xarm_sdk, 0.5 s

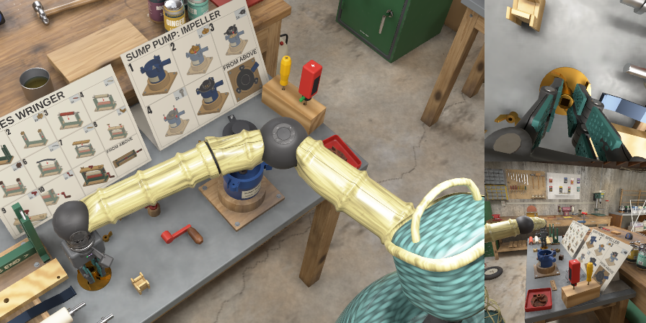R 651 420 36, 1 0 -100, -13 99 0, 18. Base. Camera -73 480 1371, 49 -33 -80, -52 -85 3
arm.set_servo_cartesian([650.7, 419.9, 36.4, -179.9, 0.3, -172.7])
arm.set_gripper_position(140)
base.move(0.0, 0.0, 0.0)

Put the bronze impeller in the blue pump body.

arm.set_servo_cartesian([651.8, 398.5, 91.0, -179.8, 0.4, -172.7])
arm.set_gripper_position(1)
